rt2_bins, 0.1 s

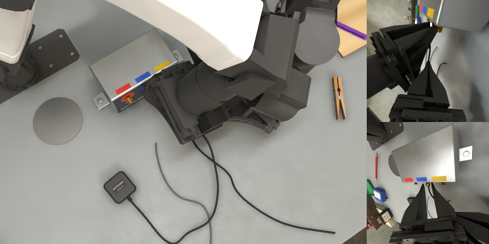R 232 -138 48, -21 -43 -88, 0 90 -44, 17. L 296 -104 46, 16 -95 -27, 2 27 -96, 0. Camera 459 -214 647, -26 14 -96, 54 84 -2

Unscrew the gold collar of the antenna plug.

0 128 129 128 128 127 126 243 128 128 128 128 128 128 255
